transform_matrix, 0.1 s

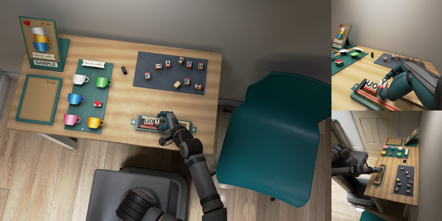R 380 -23 871, 1 63 -78, 100 -1 0, 12, tips 13 22 104, 14 55 105, 5 37 53. Base. Camera 122 -77 2068, 25 2 -97, 13 -99 1
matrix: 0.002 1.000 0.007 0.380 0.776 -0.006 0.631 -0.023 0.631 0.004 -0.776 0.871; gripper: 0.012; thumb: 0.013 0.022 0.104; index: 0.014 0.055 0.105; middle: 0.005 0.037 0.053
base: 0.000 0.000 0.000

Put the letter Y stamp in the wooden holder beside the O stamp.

matrix: 0.008 1.000 0.013 0.381 0.776 -0.014 0.631 -0.020 0.631 0.005 -0.776 0.856; gripper: 0.000; thumb: 0.015 0.035 0.101; index: 0.015 0.044 0.102; middle: 0.005 0.037 0.054
